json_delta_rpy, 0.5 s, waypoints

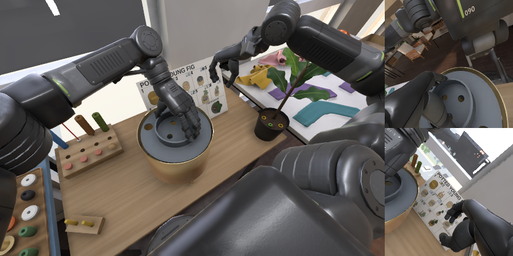R 370 -401 338, 1 0 -100, 97 26 1, 34, tips 15 22 125, 24 71 125, 6 71 125, -10 40 66, -22 39 59. L 323 -179 297, -7 11 -99, 95 30 -4, 96, tips 14 23 118, 21 -112 122, 4 -111 123, -12 -108 121, -28 -102 103. Base. Head -36 52. Camera 64 -50 677, 48 -36 -80, -59 -81 1

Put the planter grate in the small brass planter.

{"right": {"position": {"x": 0.2, "y": 1.2, "z": 0.4}, "thumb": {"thumb_x": -0.1, "thumb_y": 0.6, "thumb_z": 0.0}, "index": {"index_x": 0.0, "index_y": -0.5, "index_z": 0.0}, "middle": {"middle_x": 0.0, "middle_y": -0.5, "middle_z": 0.0}, "ring": {"ring_x": 0.0, "ring_y": -0.2, "ring_z": -0.6}, "little": {"little_x": 0.3, "little_y": 0.1, "little_z": -0.7}}, "left": {"position": {"x": 0.0, "y": 1.0, "z": -73.8}, "rotation": {"roll": 0.3, "pitch": -0.2, "yaw": 0.0}, "thumb": {"thumb_x": -3.2, "thumb_y": -12.6, "thumb_z": 3.3}, "index": {"index_x": -1.8, "index_y": 10.1, "index_z": 3.1}, "middle": {"middle_x": 0.6, "middle_y": 8.1, "middle_z": 1.0}, "ring": {"ring_x": 1.7, "ring_y": 6.1, "ring_z": 1.8}, "little": {"little_x": -0.3, "little_y": -1.3, "little_z": -0.8}}, "base": {"forward": 0.1, "left": 0.1, "turn_left": 0.0}, "head": {"pan": 0.1, "tilt": 0.0}}
